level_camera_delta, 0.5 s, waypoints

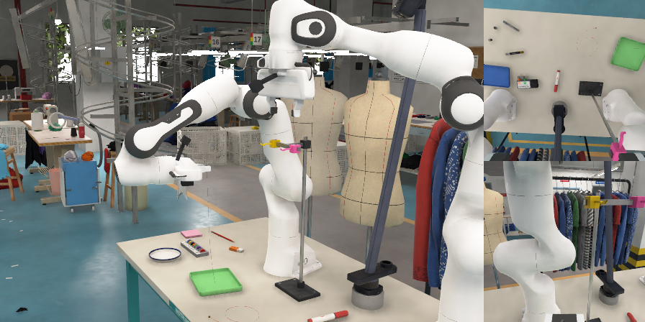R -112 334 1590, 96 0 29, 29 0 -96, 0. L 113 124 1339, 0 100 0, -56 0 83, 80. Camera 754, 0 19 98, 100 -1 0

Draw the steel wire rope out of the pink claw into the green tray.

R500500500500500500500
